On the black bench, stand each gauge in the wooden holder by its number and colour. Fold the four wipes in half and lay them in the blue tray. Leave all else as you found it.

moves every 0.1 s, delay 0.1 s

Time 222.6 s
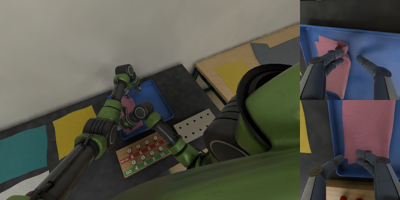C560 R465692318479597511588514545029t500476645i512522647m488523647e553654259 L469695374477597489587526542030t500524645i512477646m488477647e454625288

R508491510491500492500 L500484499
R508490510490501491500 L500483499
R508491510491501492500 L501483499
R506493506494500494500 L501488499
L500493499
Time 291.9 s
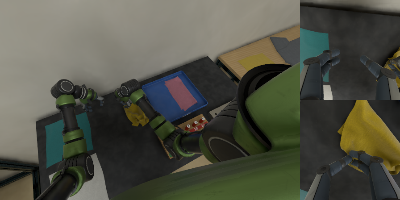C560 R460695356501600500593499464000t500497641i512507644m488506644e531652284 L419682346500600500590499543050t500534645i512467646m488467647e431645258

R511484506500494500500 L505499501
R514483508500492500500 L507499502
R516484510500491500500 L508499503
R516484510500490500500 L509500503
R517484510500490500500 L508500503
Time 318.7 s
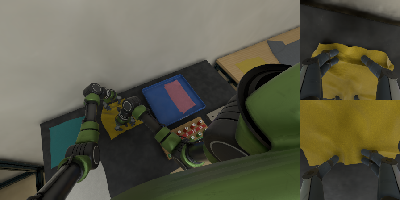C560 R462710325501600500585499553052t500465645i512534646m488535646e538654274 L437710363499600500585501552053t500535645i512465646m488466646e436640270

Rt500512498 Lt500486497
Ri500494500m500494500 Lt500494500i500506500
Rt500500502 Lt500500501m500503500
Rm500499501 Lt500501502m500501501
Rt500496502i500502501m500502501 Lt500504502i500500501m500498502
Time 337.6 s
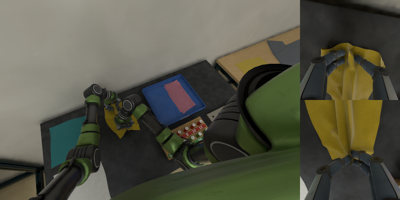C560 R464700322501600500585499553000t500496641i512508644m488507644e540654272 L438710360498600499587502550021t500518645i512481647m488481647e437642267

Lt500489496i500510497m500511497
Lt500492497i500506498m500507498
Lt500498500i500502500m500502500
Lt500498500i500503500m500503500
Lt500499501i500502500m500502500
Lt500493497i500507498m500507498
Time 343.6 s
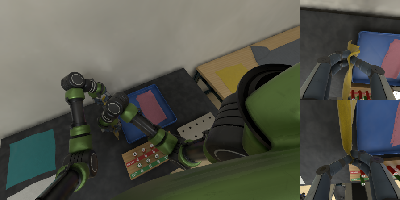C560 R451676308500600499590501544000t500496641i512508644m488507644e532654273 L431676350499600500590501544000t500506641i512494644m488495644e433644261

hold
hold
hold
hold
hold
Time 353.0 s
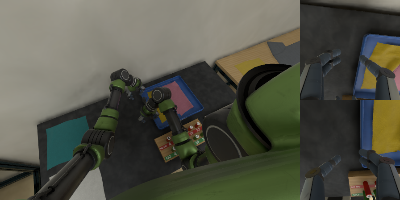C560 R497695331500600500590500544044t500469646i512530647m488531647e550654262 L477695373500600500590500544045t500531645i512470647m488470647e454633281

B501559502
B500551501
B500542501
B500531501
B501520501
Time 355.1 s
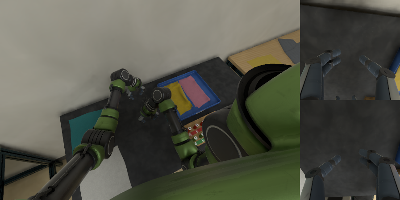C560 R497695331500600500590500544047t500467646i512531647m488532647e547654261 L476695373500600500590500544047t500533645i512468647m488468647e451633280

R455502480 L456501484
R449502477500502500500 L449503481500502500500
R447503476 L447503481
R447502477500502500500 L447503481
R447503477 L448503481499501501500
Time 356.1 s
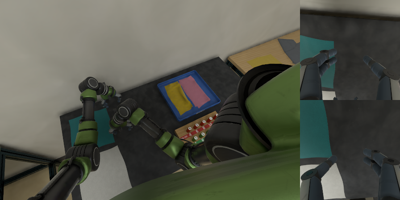C560 R456697314501600500592499540064t500459646i512540647m488540647e541655270 L436697359500600500592500540064t500541645i512460647m488460647e436641267

R447503477 L448502481500502500500
R448503477500502500500 L449503481
R448503477 L450504481
R454505479 L455506483500501501500
R461507482500501501500 L461507484
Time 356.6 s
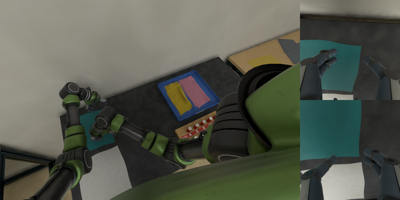C560 R434699304502600501593498538064t500459646i512540647m488540647e527653275 L414699352500600500593500538064t500541645i512460647m488460647e429642264

R468509484 L468509486
R472511486 L472511487
R476513488 L476512488
R479514490 L479514489
R486514492 L485514492
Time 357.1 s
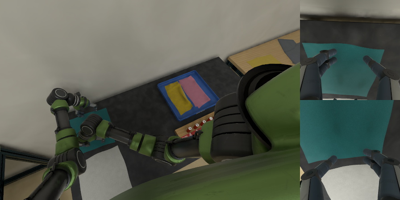C560 R419703298502600501593498537064t500459646i512540647m488540647e516650277 L400703346499600500593501537064t500541645i512460647m488460647e423642262

R492514495 L492514495
R498512498 L498512498
R500510499 L501509499
R501506500 L502506500
R502504500 L501504500
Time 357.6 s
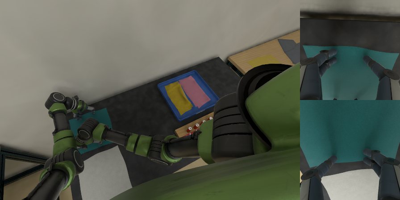C560 R415709296502600501593498537064t500459646i512540647m488540647e513649277 L395709344499600500593501537064t500541645i512460647m488460647e422641262

hold
Rt500499500
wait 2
Rt500503500i500498500m500498500 Lt500497500i500502500m500502500
Rt500507499i500495499m500495499 Lt500493499i500505499m500505499
Rt500511498i500492499m500492499 Lt500488499i500509499m500509499
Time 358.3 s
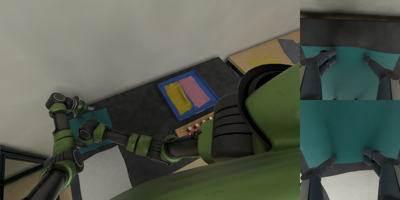C560 R414710296501600500593499537064t500459646i512540647m488540647e513649278 L395710344499600500593501537064t500541645i512460647m488460647e421641263

Rt500511498i500492499m500492499
Rt500507500m500494500
Rt500502500i500496500m500496500 L501501498t500496500
Rt500497501i500500501m500500501 Lt500501500i500499500m500499500
Rt500493501i500504501m500503501 L500501498499500500500t500504501i500496501m500496501
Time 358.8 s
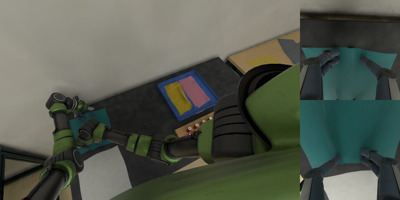C560 R414710296502600500593498537046t500470644i512532646m488533646e513649277 L395710344499600500593501537048t500533645i512468646m488468646e421641263

Rt500492501i500505500m500504500 Lt500505501i500495501m500495501
R501501499t500493501i500505500m500504500 L501501498t500505501m500495501
Rt500494501m500504500 Lt500505500i500496500
Rt500493501i500501500 Lt500506500i500496500m500496500
Rm500501500 Li500496500m500496500
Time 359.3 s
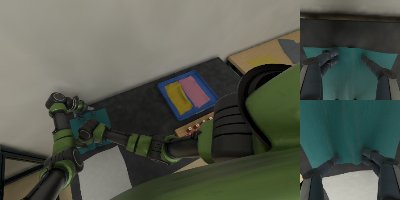C560 R414710296501600500593499537055t500465645i512537646m488537646e513649277 L395710344499600500593501537054t500536645i512465647m488465647e421641263

Rt500495501i500498500m500498500 Lt500502501i500499500m500498500
Rt500499500i500499500m500499500 Lt500501501m500499500
Rt500505500i500497500m500497500 Lt500494500i500505500m500505500
Rt500509499i500494500m500494500 Lt500489498i500509499m500509499
Rt500510498i500493499m500493499 Lt500486497i500511498m500511498
Rt500508499 Lt500489498i500508499m500509499
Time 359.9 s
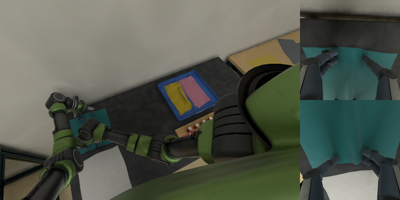C560 R414710296501600500593499537052t500466645i512535646m488535646e513649277 L395710344499600500593501537052t500535645i512466646m488466646e421641263

Ri500496500m500495500 Lt500495500
Rt500500501 Lt500509502i500494501m500495501
Rm500498501
Rt500496501i500501500m500500501 Li500494501m500493501
Rt500494501i500503500m500502500 Lt500506501i500496501m500494501
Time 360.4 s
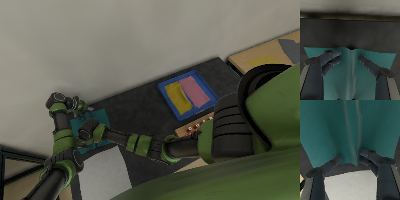C560 R414710296502600501593498537041t500473645i512530646m488532646e513649277 L395710344499600500593501537044t500530645i512469646m488469646e421641263

Rt500493501 Lt500505501i500497501m500495501
Rt500493501 Lt500505501i500497501m500495501
Rt500492501m500502500 Li500497501
Rt500492501
Rt500492501m500502501
Rt500495501i500499501m500499501 Lt500498500i500502500m500502500
Rt500498500m500499500 Lt500491498i500507499m500507499
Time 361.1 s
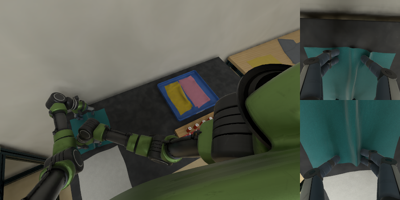C560 R414710296501600500593499537050t500466645i512533646m488533647e513649277 L395710344499600500593501537053t500535646i512467647m488465647e421641263

Rt500505499i500497499m500497499 Lt500484497i500511498m500512498
Rt500510499i500494499m500494499 Lt500484496i500513497m500513497
Rt500511498i500493499m500493499 Lt500506501i500498500m500499500
Li500493502m500493502
Rt500504500 Li500490502m500492502
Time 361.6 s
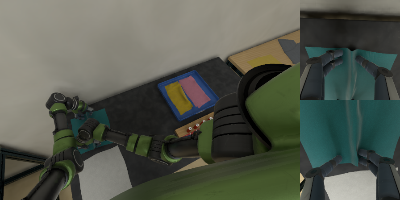C560 R415710296501600500593499537037t500474644i512528646m488529646e513649277 L395710344499600500593501537034t500525643i512474645m488474645e421641263

Rt500500501 Lt500508502i500492502m500494501
Lt500506501i500493501
R500500500m500499501 L500499499t500506501i500494501
Lm500499500
R501500500i500499500m500498500 L501500500m500501500
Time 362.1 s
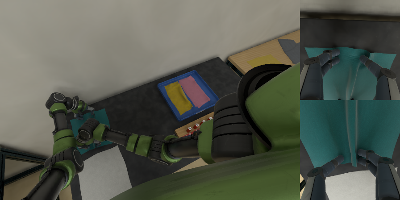C560 R414710296502600501593498537033t500476644i512526646m488527646e513649277 L395710344499600500593501537050t500534645i512467647m488467647e421641263

hold
Lt500502501i500498500
Lt500501501i500499500
Rt500501500i500498500m500498500
Rt500505499i500495499m500495499 L501501499i500501500
Rt500511497i500491498m500491498 L501502499500500501500t500501500i500503500
Rt500519493i500485496m500484496
R501500499t500517493i500486496m500485496
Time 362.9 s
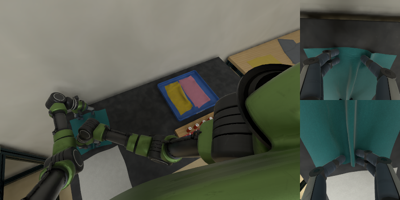C560 R415710296502600500593498537020t500483643i512520645m488520645e513649277 L395710344499600500593501537051t500535646i512466647m488468647e421641263

Rt500508498i500492499m500492499 Lt500499500
R501500500t500499503i500499501m500499501 Li500502499
R501500500t500495504i500502502m500502502
Rt500495504i500502502m500502502 Lt500499500
Rt500496503i500502502m500502502 Lt500499500
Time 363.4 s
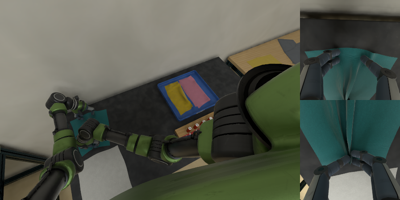C560 R414710296502600501593498537003t500491642i512511644m488511644e513649277 L395710344499600500593501537049t500534646i512468646m488468647e421641263

Rt500497502i500502502m500503502
hold
Rt500498501 Lt500498500
Ri500502501
Rt500498501
L500502499
hold
Rt500498501i500502501
Lt500498500
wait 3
Lt500497501
Rm500502501
hold
Lt500497500
hold
hold
Lt500497499
hold
hold
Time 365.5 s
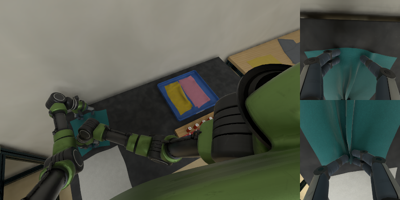C560 R414710296501600501593498537008t500487644i512513646m488513646e512649277 L395710344499600500593501537048t500533646i512469646m488468647e421641263

L500502499
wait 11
Lm500501500
hold
hold
hold
hold
hold
hold
hold
hold
Rt500498501
Rt500496501i500503501m500503501
Rt500493501i500506501m500506501
Rt500491501i500508501m500508501 Lt500497501
Rt500491501
Rt500492502i500507501m500506501
Rt500493502m500505501 Lt500497500
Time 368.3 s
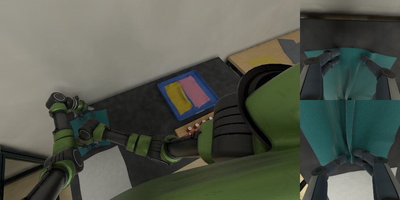C560 R414710296501600501593498537019t500482644i512518646m488518646e512649278 L395710344499600500593501537048t500533646i512469646m488468647e421641263

Rt500493502
Rt500492501i500503500
Rm500503500
Rt500493501
Rt500496501i500499500m500501500 Lt500498499
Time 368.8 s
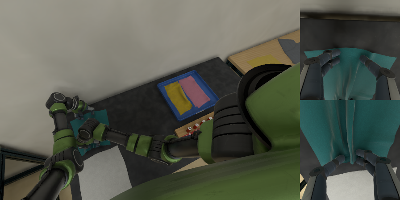C560 R414710296501600500593499537027t500478645i512523647m488522647e512649278 L395710344499600500593501537047t500533646i512469646m488468647e421641263

Rt500503499i500496499m500496499
Rt500510498i500491498m500491498
Rt500515495i500488496m500487496 Lm500499500
Rt500512496i500490497m500489497
Rt500505499i500495499m500494499
Rt500498502i500500501m500500501
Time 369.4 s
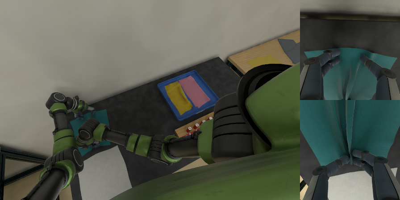C560 R414710296502600501593498537005t500490641i512513644m488512643e513649277 L395710344499600500593501537048t500533645i512469646m488469647e421641263

Rt500496503i500502502m500502502
Rt500496503
Rt500497502m500502502
hold
Ri500501501
Rt500498501
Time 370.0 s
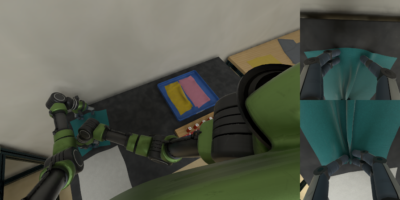C560 R414710296501600501593498537008t500487644i512514646m488512645e512649277 L395710344499600500593501537048t500533645i512469646m488468646e421641263

hold
Lm500498500
Rt500498501
hold
Ri500501501 Lt500497501
hold
hold
Lm500501500
hold
hold
hold
hold
Lt500498499
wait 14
Rt500497501i500502501m500503501 Lt500497501
Rt500494501i500504501m500505501
Rt500493501i500505501m500507501
Rt500493501i500506501
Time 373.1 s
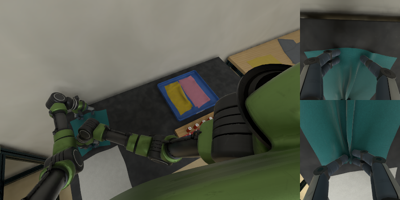C560 R414710296501600501593498537010t500486645i512514646m488513646e512649278 L395710344499600500593501537048t500533646i512469646m488468646e421641263

Rt500494501m500505500
Rt500494501i500505500m500504500
Rt500494501i500505500m500504500
Rm500502501
Rt500494502i500501501m500501501 Lt500498499
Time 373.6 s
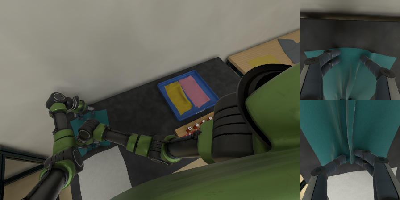C560 R414710296501600501593498537021t500482644i512520646m488520646e512649278 L395710344499600500593501537048t500533646i512469646m488468646e421641263

Rt500500501i500498500m500499500
Rt500506499i500494499m500495499
Rt500511496i500490497m500491497
Rt500509497i500493498m500493498
Rt500504499i500497499m500497499
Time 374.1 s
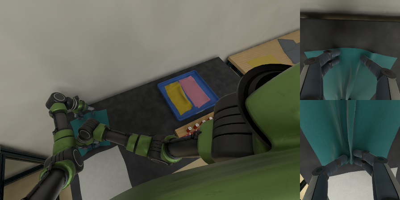C560 R414710296501600500593498537010t500487643i512515645m488514645e513649277 L395710344499600500593501537048t500533645i512469646m488468646e421641263

Rt500498502i500500501m500501501
Rt500497502
Rt500497502i500501501m500502501
hold
Rm500501501
Rt500498501m500501501
Rt500497501
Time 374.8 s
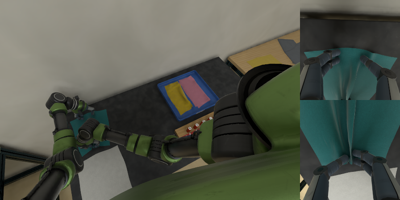C560 R414710296501600501593498537010t500487644i512514646m488514646e513649277 L395710344499600500593501537048t500533645i512469646m488468646e421641263

hold
hold
Ri500501501
hold
Lt500497501
hold
hold
hold
hold
hold
hold
hold
Lt500497499
hold
hold
hold
hold
hold
Lt500498500
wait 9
Rt500498501
Rt500497501i500502500m500502500
Rt500496501
Ri500503501m500503501
Rt500495502
Rt500494502
Ri500503501m500503501
Rt500494502
Rt500493502
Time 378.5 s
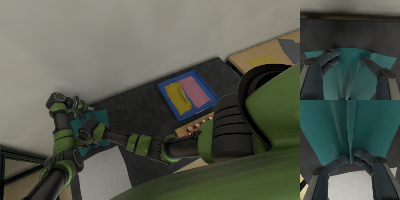C560 R414710296501600501593499537015t500484645i512516647m488517646e512649277 L395710344499600500593501537048t500533645i512469646m488468646e421641263

Ri500503501
Rt500493502
Rt500493502m500502501 Lt500497501
hold
Rt500493502i500502500
Ri500502500 Lt500498500
hold
Ri500499500
Rt500493502
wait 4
Lt500498499
hold
Rm500501500
hold
Rt500493502
hold
hold
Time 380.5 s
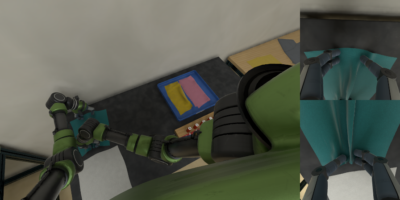C560 R414710296501600501593499537019t500481645i512518647m488518646e512649277 L395710344499600500593501537048t500533645i512469646m488468646e421641263

hold
hold
Rt500492502
hold
Rm500500499 Lt500499501
Rm500499500
hold
Rt500493502
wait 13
Rt500497501i500499500
Rt500505499i500495499m500495499 Lt500498499
Rt500511496i500491497m500491497
Rt500514494i500489496m500489496
Rt500510496i500493497m500492497 L500502499t500498500
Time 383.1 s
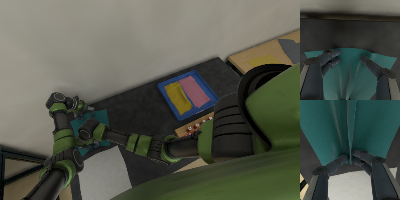C560 R414710296501600500593499537007t500488643i512512645m488512645e513649278 L395710344499600500593501537048t500534645i512469646m488468646e421641263

Rt500502500i500497500m500498500
Rt500497502i500500501m500501501
Rt500496502i500501501m500502501
Rt500497502m500502501 Li500499501
Rt500497502i500502501
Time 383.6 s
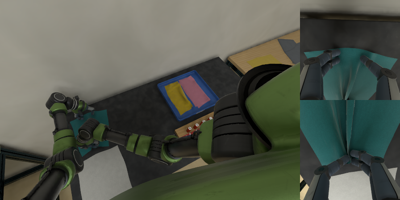C560 R414710296502600501593498537002t500490643i512509645m488509645e513649277 L395710344499600500593501537048t500533645i512469646m488468646e421641263

Rm500502501
Rt500497501i500502501
Ri500502501m500502501 Lt500497501
Rt500497501
hold
Li500499500
hold
Ri500502501
Lt500498500
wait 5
Lt500498499
hold
hold
Lt500498500
hold
hold
Li500498500
